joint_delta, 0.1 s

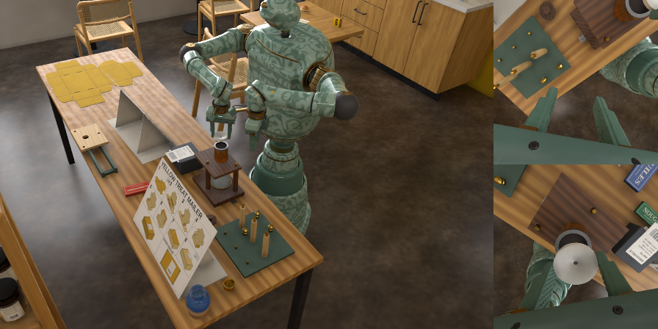R joints 98 1 -91 87 -123 109 6, 419 64 277, 0 -1 -100, 70 -71 1, 54. L joints 124 55 -110 121 137 -103 38, 399 246 340, 0 1 -100, -82 -57 0, 49. Torso joints 362. Base. Camera 1222 1173 1292, -49 -58 -65, -78 62 4

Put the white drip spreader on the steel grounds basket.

R492488497484495490501494 B500500500
